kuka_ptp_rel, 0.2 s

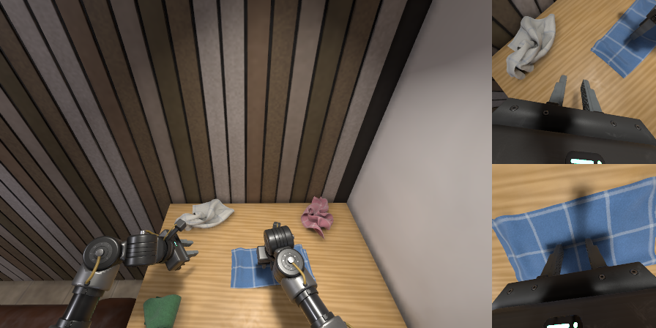R joints 18 -5 -25 79 12 -88 9, 529 -91 839, 16 2 -99, 8 -100 0, 42. L joints 15 17 -6 103 -75 -52 33, 532 183 939, 49 -39 -78, -79 -57 -21, 28. Torso joints 901. Base. Head 0 38. Camera 136 0 1610, 79 0 -62, 0 -100 0

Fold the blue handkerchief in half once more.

R: PTP_REL {A1 -0.05, A2 -0.10, A3 0.16, A4 -0.61, A5 -0.08, A6 0.65, A7 -0.06}
